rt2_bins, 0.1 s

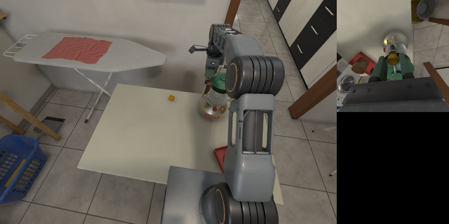R 627 68 293, -1 0 -100, 100 -7 -1, 32. Base. Camera 11 177 812, 56 8 -83, 15 -99 0

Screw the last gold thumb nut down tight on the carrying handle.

0 128 128 128 128 128 171 169 128 128 128
